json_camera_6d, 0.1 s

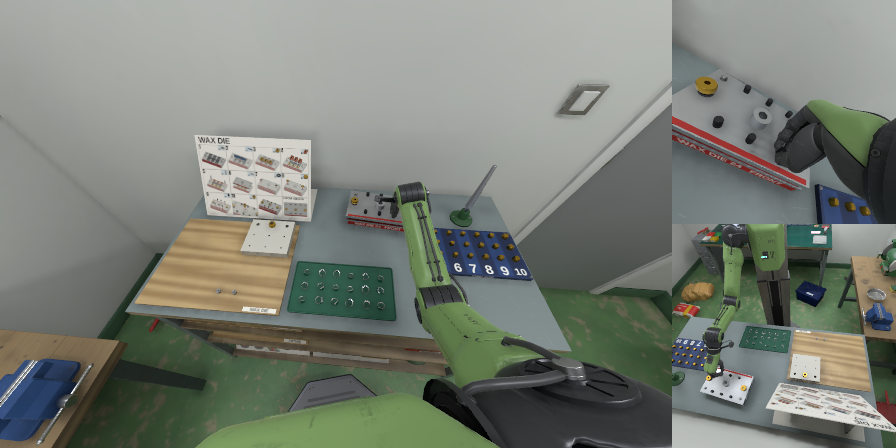R 213 -40 819, 0 61 79, 26 -76 59, 4, tips 15 36 124, 23 54 125, 6 56 125, -10 43 55. Base. Camera 675, 0 -64 -77
{"arm": {"position": [0.213, -0.040, 0.819], "rotation": [-0.965, -0.205, 0.163, 0.262, -0.765, 0.589], "gripper": 0.004, "thumb": [0.015, 0.036, 0.124], "index": [0.023, 0.054, 0.125], "middle": [0.006, 0.056, 0.125], "ring": [-0.010, 0.043, 0.055]}, "base": [0.000, 0.000, 0.000]}

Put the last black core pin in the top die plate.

{"arm": {"position": [0.213, -0.037, 0.823], "rotation": [-0.967, -0.198, 0.160, 0.254, -0.763, 0.595], "gripper": 0.000, "thumb": [0.015, 0.049, 0.120], "index": [0.022, 0.047, 0.122], "middle": [0.006, 0.049, 0.122], "ring": [-0.010, 0.042, 0.056]}, "base": [0.000, 0.000, 0.000]}
